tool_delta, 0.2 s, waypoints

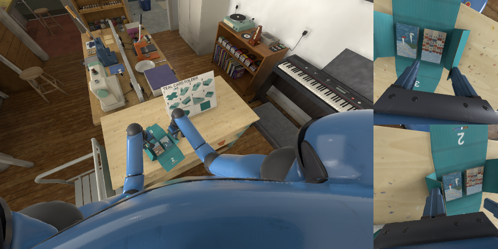R -82 796 367, -16 98 -13, -75 -20 -62, 0. L -247 790 306, 9 99 6, -76 10 -64, 73. Base. Camera 876, 0 87 50, 100 0 0

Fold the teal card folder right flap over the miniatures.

R499527513472500500501 L498471505510508498499 B501500500
